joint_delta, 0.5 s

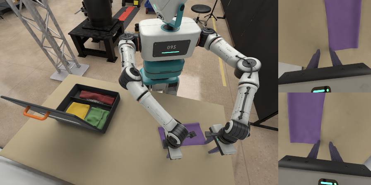R joints 95 3 -122 48 -66 69 -50, 603 -73 35, 4 0 -100, 100 0 4, 40. L joints 93 16 -114 53 106 -73 -55, 603 161 35, 0 0 -100, -100 -1 0, 40. Torso joints 395. Base. Camera 746 -230 780, -61 4 -79, 10 99 -2

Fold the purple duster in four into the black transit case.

R506500500506501503514503 L506507502507500495499500 B500500500
